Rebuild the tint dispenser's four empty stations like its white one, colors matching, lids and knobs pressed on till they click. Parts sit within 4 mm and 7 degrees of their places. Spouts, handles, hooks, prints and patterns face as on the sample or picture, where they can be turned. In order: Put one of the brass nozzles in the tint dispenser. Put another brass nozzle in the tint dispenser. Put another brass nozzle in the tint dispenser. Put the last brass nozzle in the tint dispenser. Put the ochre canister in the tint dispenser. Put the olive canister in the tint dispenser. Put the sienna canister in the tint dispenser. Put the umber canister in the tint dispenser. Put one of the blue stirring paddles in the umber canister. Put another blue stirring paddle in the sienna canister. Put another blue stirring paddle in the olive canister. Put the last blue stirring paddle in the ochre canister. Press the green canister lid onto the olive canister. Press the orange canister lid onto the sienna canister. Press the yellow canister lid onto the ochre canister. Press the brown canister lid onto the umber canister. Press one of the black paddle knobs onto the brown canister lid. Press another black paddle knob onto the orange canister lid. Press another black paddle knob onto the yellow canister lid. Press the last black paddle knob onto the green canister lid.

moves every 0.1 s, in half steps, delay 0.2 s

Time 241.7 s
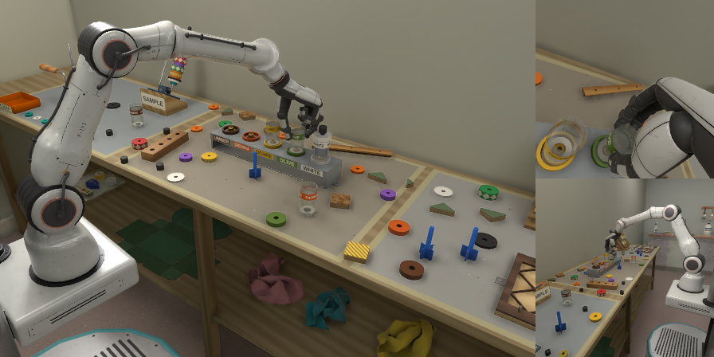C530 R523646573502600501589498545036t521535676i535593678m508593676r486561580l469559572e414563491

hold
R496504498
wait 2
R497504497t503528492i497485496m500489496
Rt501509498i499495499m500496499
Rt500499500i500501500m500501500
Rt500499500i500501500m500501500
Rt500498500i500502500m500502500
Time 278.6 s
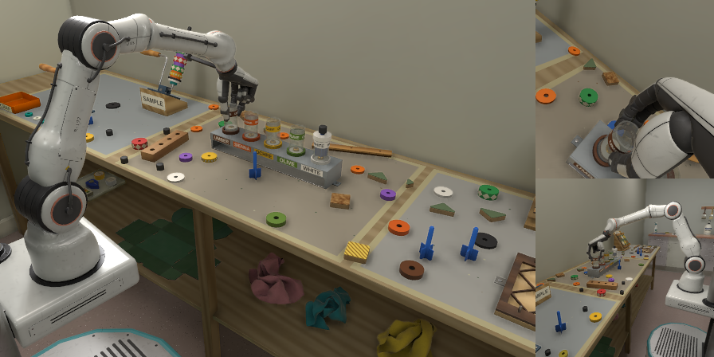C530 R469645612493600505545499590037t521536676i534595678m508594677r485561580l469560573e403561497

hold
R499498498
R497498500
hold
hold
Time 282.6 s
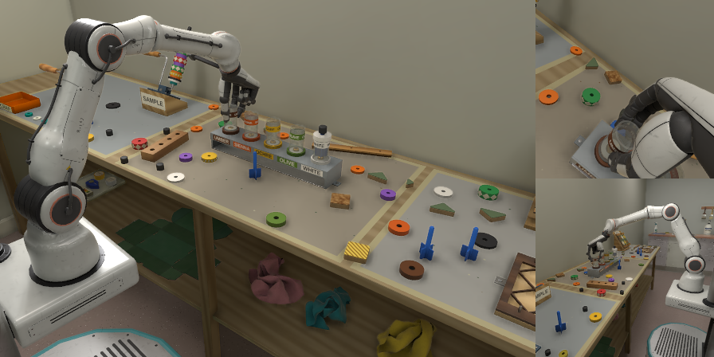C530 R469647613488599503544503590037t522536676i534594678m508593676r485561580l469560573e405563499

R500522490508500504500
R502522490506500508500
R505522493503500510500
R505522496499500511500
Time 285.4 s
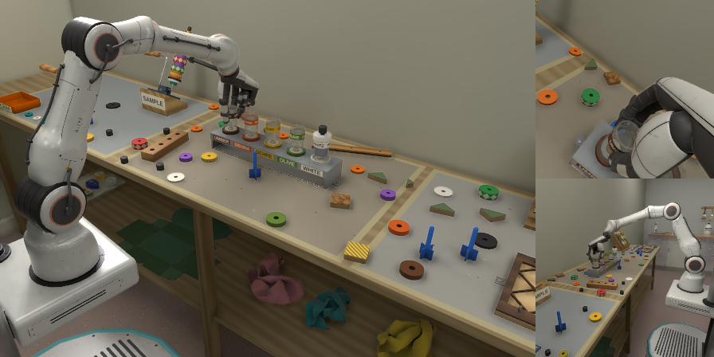C530 R468648613490599506545499589037t521536676i534594678m508593676r485561580l469560573e404562498

R499526493503500503500
R502526493501500507500
R502526496498500510500
R503528497495500509500
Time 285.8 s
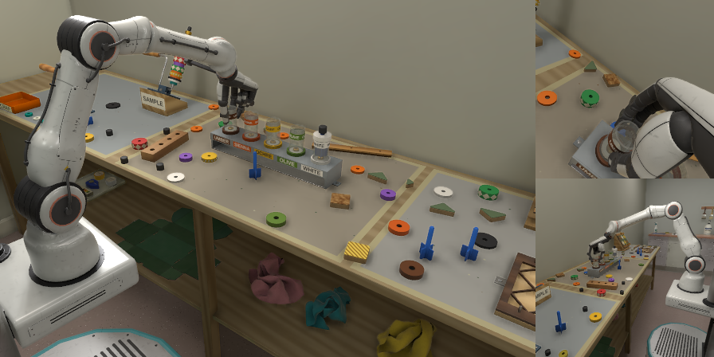C530 R468648612490599509545496589037t521536676i534594678m508593676r485561580l469560573e403561496

R502528499493500508500
R500528500491500505500
R497528503490500500500
R494526502492498499500
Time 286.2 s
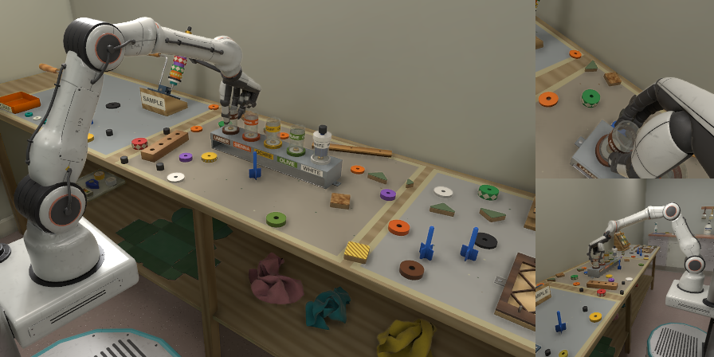C530 R469648612485599507545500589037t521536676i534594678m508593676r485561580l469560573e405562498

R493526501493498498500
R493526498496500495500
R492526493499500496500
R494526492502500496500
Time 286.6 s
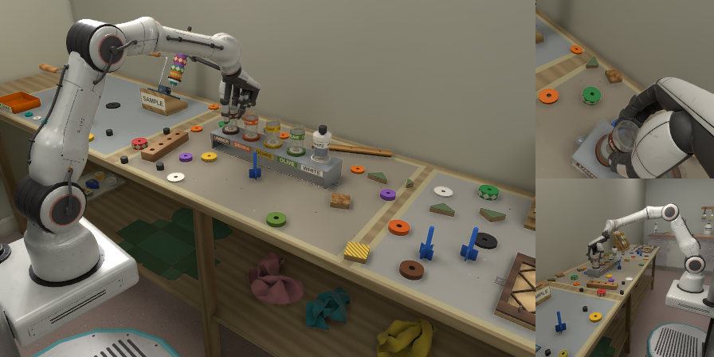C530 R469648613487599503545503589037t521536676i534594678m508593676r485561580l469560573e406563500

R497526493503500500500
hold
hold
R496512495
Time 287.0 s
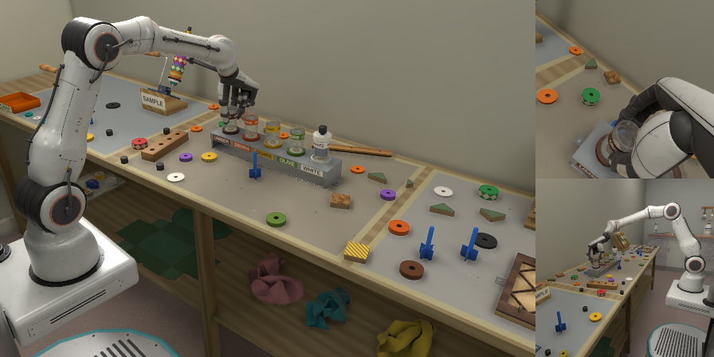C530 R468648613489599506545500589037t521536676i534594678m508593676r485561580l469560573e404562498

R496502495
R497502497
hold
hold
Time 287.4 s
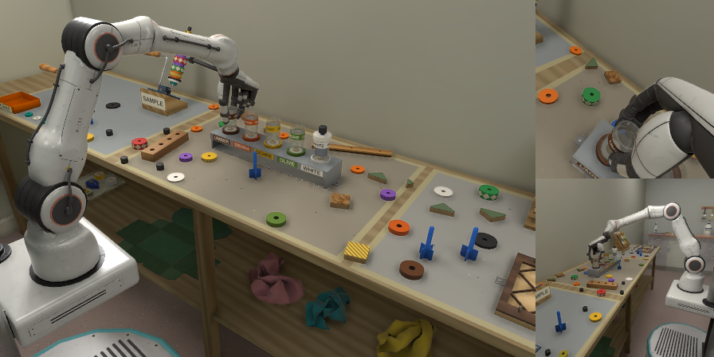C530 R468648613489599505545500589037t521536676i534594678m508593676r485561580l469560573e404562498

Rt502519496i499490498m500493498
Rt501500500i500499500m500499500
Rt500499500i500501500m500501500
Rt500499500i499502500m500502500
Rt500499500i499502500m500502500
Rt500498500i500502500m500502500
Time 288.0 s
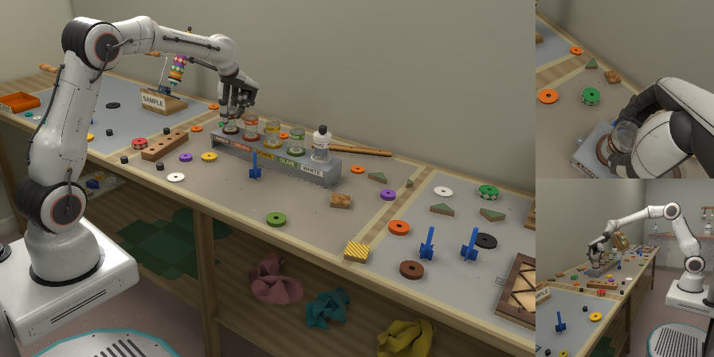C530 R468648613489599505545500589040t521534677i535595678m508594676r485561580l469560573e404562498

R500498497t500494500i500509500m500508501r500497504l501497503
R500498497t500495500i500507500m501511501r501496505l500498504
Rt500497500m501507501r500498509l501497508
Rm501501501r500499506l501499504
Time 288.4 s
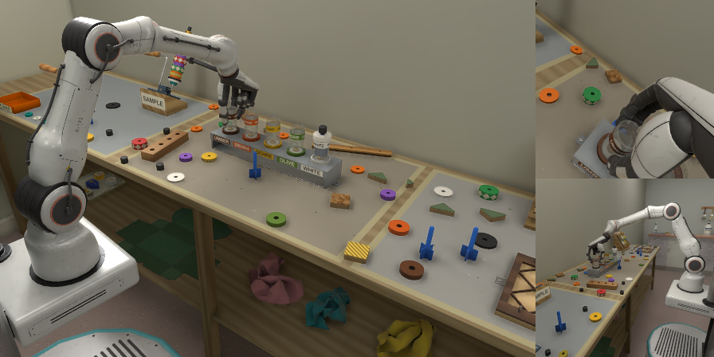C530 R468649612489599505545501589050t521530677i534602679m508601677r485559582l469558574e404562498

hold
Rm500499500r500500503l500500502
Rr500500503
Rr500500503l500500502
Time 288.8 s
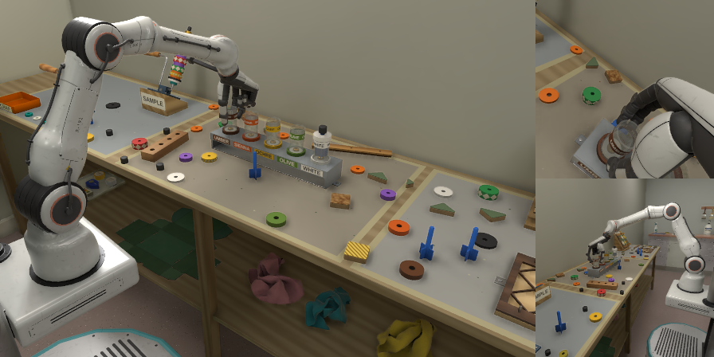C530 R468649612489599505545501589055t521528677i534604679m509604678r486557589l469556580e404562498

Rr500500503l501500502
R500488497l501500502
R500472497
R499452498499500496500l501499502
R496442498496500488500
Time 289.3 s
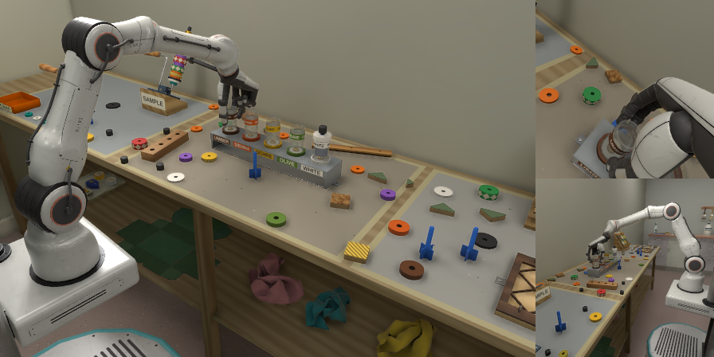C530 R468648612489599505545501589055t521528677i534604679m509604678r486557593l469556583e404562498

R494442499493500482500
R494454499495500484500
R499472498497500490500
R499488498
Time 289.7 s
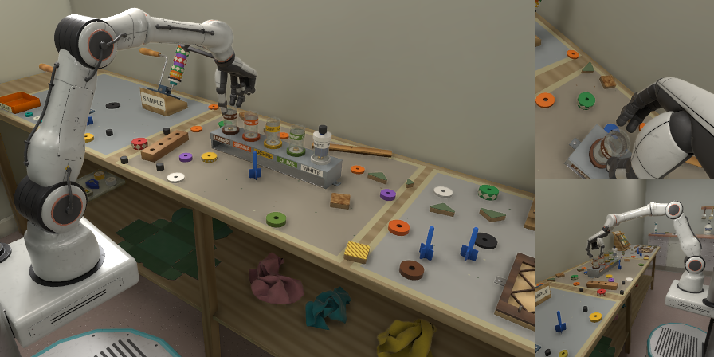C530 R468637612496600502545500589055t521528677i534604679m509604678r486557594l470555585e401560496

hold
hold
hold
R500498497t500499500i499502500m500499500
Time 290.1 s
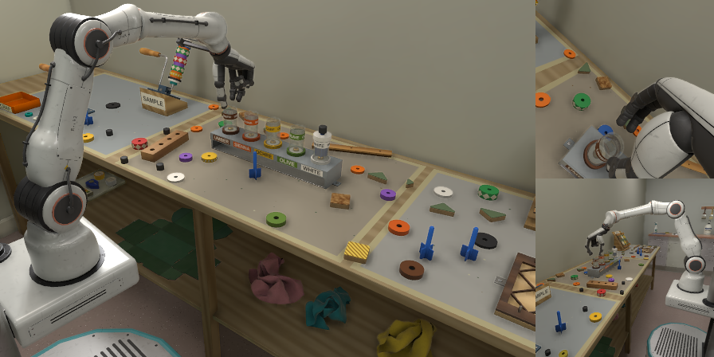C530 R468634612501600501545499589055t521528677i534604679m509604678r486557594l470555585e399559495

Rt500490502i497513502m499488495
Rt500474502i494527502m498469471
Rt501467501i494537499m499460444
Rt501468497i493525497m501473438
Rt500480496i493516495
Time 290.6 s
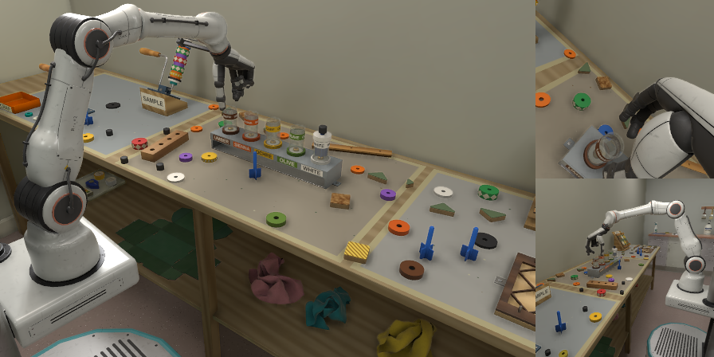C530 R468634612501600501545499589071t521511679i530625681m507580659r486557594l470555585e399559495

Rt500490497m501499484
Rm500500495
Ri499507498m500500498
hold
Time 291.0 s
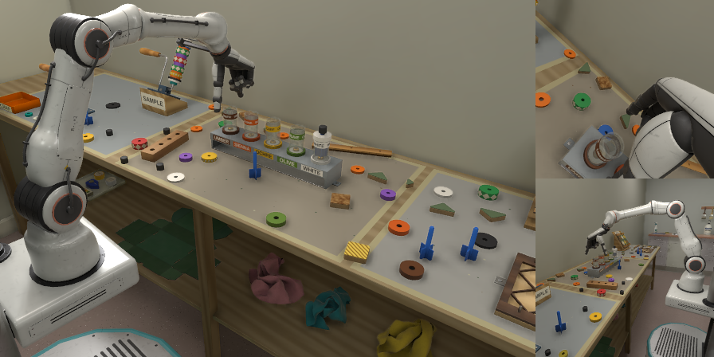C530 R468634612501600501545499589096t521485675i522642678m509562607r486557594l470555585e399559495

hold
hold
R477488506500488500500t500511501i500494501
R452480513500478500500t500516501i500488501
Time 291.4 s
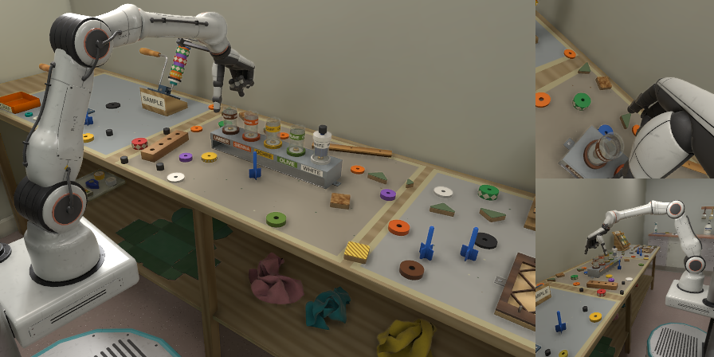C530 R468634612501600501545499589099t521484675i521647677m509562606r486557594l470555585e399559495

R425482522500478500500t500516501i500488500
R406492530500482500500t500514500i500492499
R397498535500484500500t500514500i500493499
R400500532500486500500t500514500i500489500
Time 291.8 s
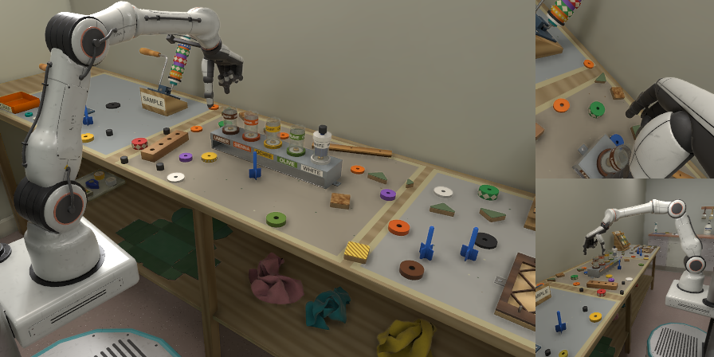C530 R456631616501600501532499595076t522501676i521633678m509562606r486557594l470555585e397559495

R400504532500488503500t500513500i500488500
R398504533500490503500t500511500i500487500
R400506532501490502500t500510500i500487500
R399506531501488502500t500509500i500488500
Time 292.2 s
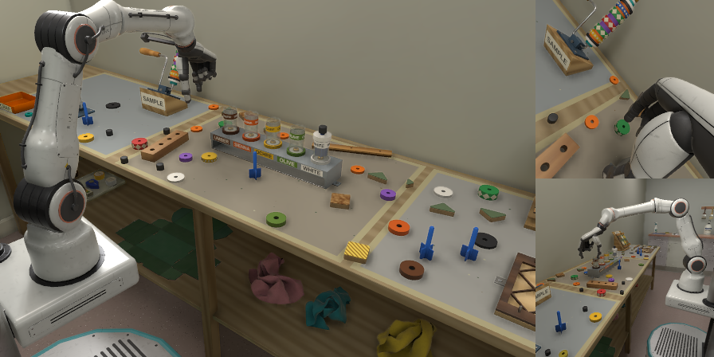C530 R433632625501600500523500597053t522517676i522620678m509562606r486557594l470555585e392558496

R399506531501486502500t500508500i500488500
R400506532501486502500t500508500i500488500
R398506533501486502500t500508500i500495500
R400504532501484502500t500506499i500492499m500500499r500500499l500500499
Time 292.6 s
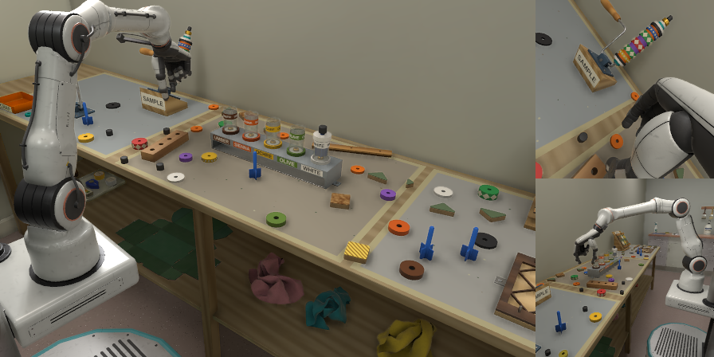C530 R411634632501600500513500599034t522528676i522605678m509562605r486557594l470555585e387558498

R399506531501484502500t500499500i500498500m499500500r500500501l500501500
R399506531501484502500t500498500i500499500m500500501r500500501l500501500
R397508532501484502500t501511498i501489498m500500498r500500498l500500498
R401506534503486503500t500501500i500499500m500500501r500500499l500499500
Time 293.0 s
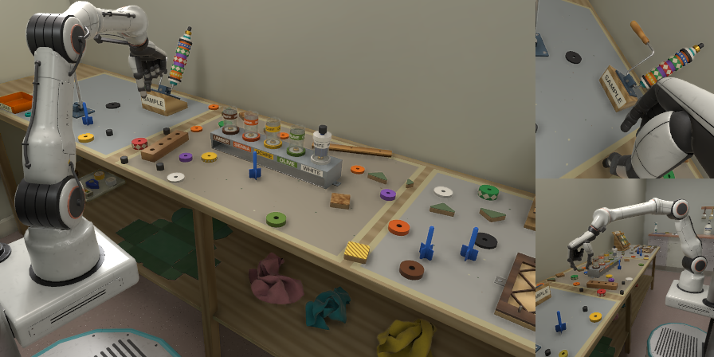C530 R389635640501600500502500600025t522533676i522598678m509562605r486557594l470556584e383560504

R403506532503488503500t500502500i500497500m500501500
R401506531501490502500t500510499i501490498m500500498r500500498l501501498
R398506533501490502500t500500501i500499500m500500501r500500501l501500500
R400508532501490502500t500497501i499505501m500500501l501500501
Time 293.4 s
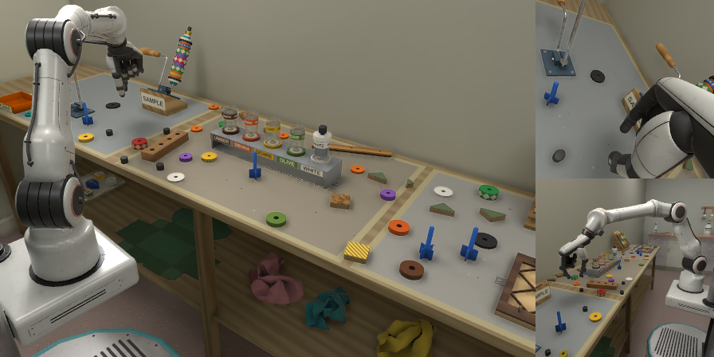C530 R367637648501600500491500600021t522537676i522595678m509562605r486557593l469555584e377564511

R401510531501488502500i498509502
R400512532503486500500l500500501
R404516531504484502500
R407520529503482503500
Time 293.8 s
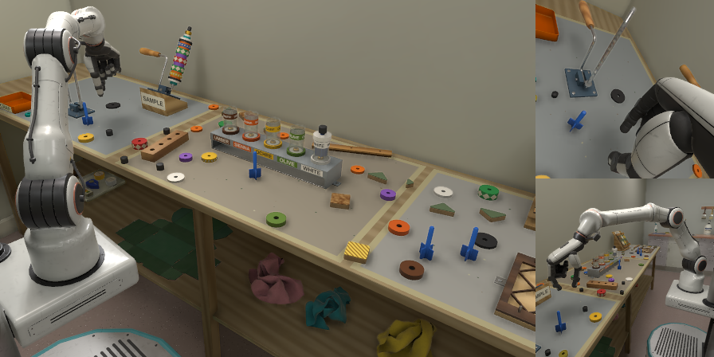C530 R345640655501600500483501599022t522536677i522596678m509562605r486557594l470555585e370571520

R431520523501484502500
R457520514501486502500
R481512505
hold
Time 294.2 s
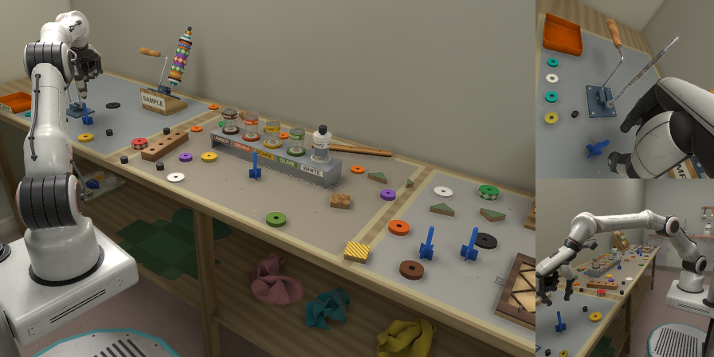C530 R327644661501600500471500596022t522536677i522596678m509562605r486557594l470555585e363582529

hold
hold
R502498499
R502506499
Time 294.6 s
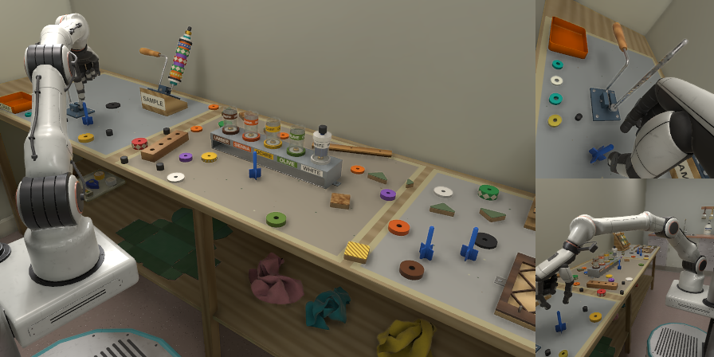C530 R325646662500600501469500595022t522536677i522596678m509562605r486557594l470555585e363583531

R502522499
R502534499
R502536499
R502528499
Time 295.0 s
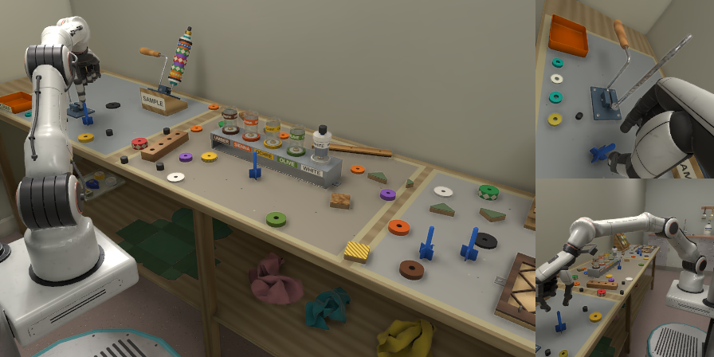C530 R326649662500600500469500595022t522536677i522596678m509562605r486557594l470555585e363583531

R502520499
R500510497
hold
hold
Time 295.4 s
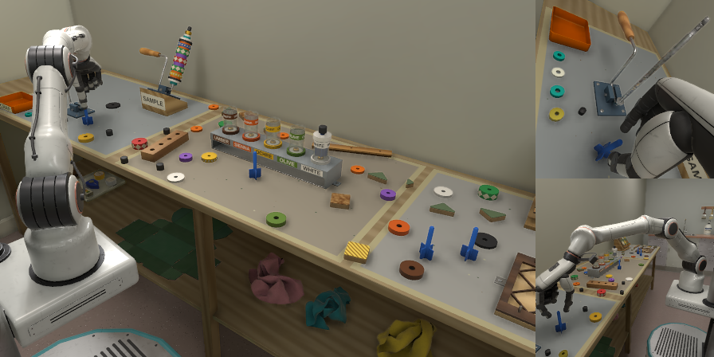C530 R326655663500600500469500595022t522536677i522596678m509562605r486557594l470555585e363584531

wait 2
R502498496t500504500i500497500
R501498494t500506500i500494500
hold
Rt499505500i500494500
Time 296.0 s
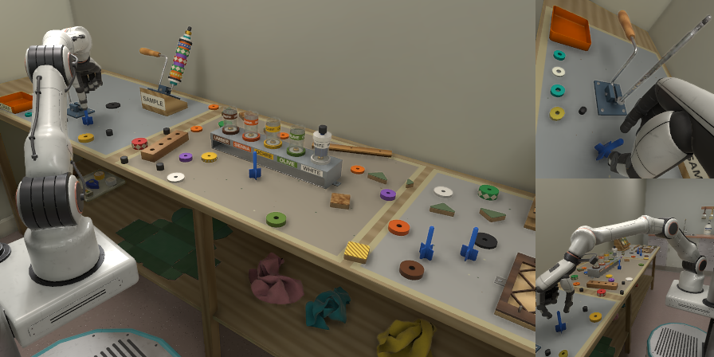C530 R326656662500600501469499595022t522536677i522596678m509562605r486557594l470555585e363584531

Rt499504500i500494500
Rt500504500i501494500
Rt500504500i500494500
Rt500504500i500494500
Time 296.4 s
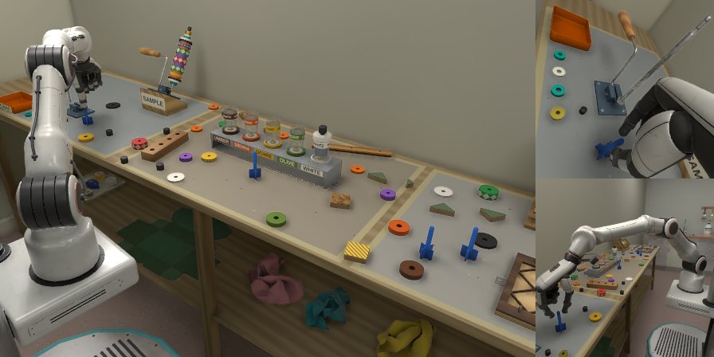C530 R326656662500600501469499595011t521543677i522589678m509562605r486557594l470555585e363584531

Rt500504500i500494500
Rt500505500i501493500
Rt500505500i501493500
Rt500501500i500497499
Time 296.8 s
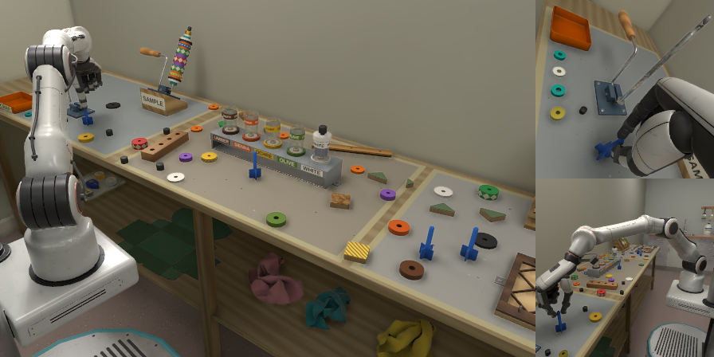C530 R326656662500600501469499595001t521549677i523581679m509562605r486557594l470555585e363584531

Rt500505498i501493497m500500499r500500499l500500499
Rt501510496i502490495m500499495r500500496l501500496
Rt501514495i502487495l501501496
Ri502488496m500500495r500500496l501501496
